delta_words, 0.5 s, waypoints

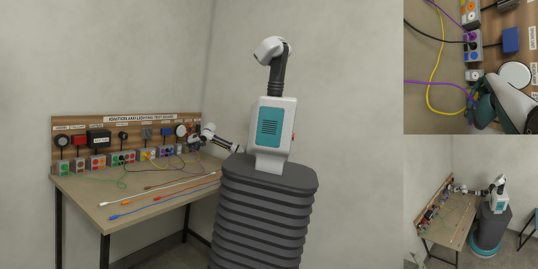R 4 490 1687, 11 81 58, -99 3 15, 2, tips 18 34 106, 19 58 108, 7 45 63, -10 43 56, -22 42 51. Base. Camera 555, 3 22 97, 99 -12 0

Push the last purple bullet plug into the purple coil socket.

R right 4 up 2 near 1 cw 1 close 2t500504498i500496498m500500501r500500500l500500500
